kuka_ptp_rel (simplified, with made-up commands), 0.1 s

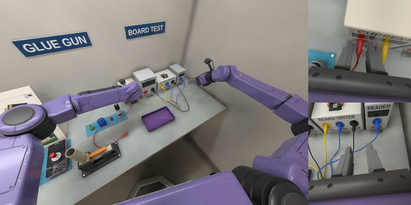R joints 116 79 64 97 93 46 -25, 623 -392 918, 69 32 -64, 42 -91 1, 30. L joints 99 15 75 86 35 94 65, 617 33 842, 56 17 -81, 29 -96 0, 30. Torso joints 618. Base. Head -13 48. Camera 127 -18 1332, 65 -15 -74, -23 -97 0

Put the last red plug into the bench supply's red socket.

L: PTP_REL {A1 0.05, A2 0.07, A3 0.01, A4 0.04, A5 0.02, A6 0.01, A7 -0.05}
